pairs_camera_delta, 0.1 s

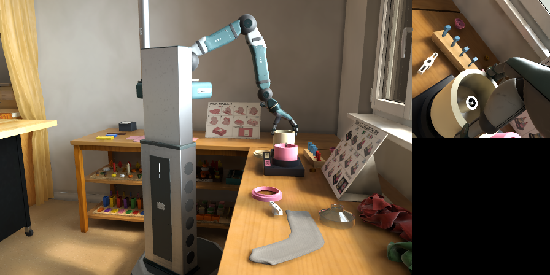R 413 -23 1721, -1 98 18, 100 0 6, 96, tips 15 -12 123, 21 109 122, 4 108 125. Base. Camera 1224, -1 -98 -19

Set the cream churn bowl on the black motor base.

position x=+0 y=+28 z=+5 rotation rx=+0.0 ry=+0.1 rz=-0.1 grip=-6 thumb thumb_x=-3 thumb_y=+15 thumb_z=+2 index index_x=-2 index_y=-22 index_z=+5 middle middle_x=+1 middle_y=-18 middle_z=+2 | base forward=+0 left=+0 turn_left=+0.0
